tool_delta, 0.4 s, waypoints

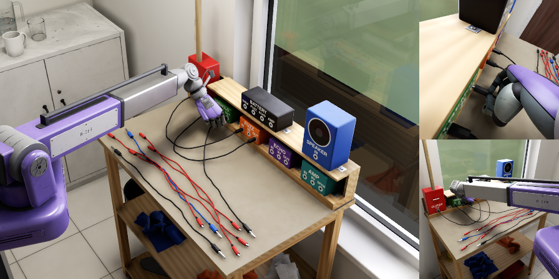R 33 1174 1639, 22 95 23, 55 8 -83, 0, tips 16 38 103, 20 54 102, 7 34 82, -9 30 75, -17 31 65. Base. Camera 2053, 0 61 80, 100 0 0

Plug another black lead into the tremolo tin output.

R510499503496501510500t504515490i503486490m500498494r500498494l501499495
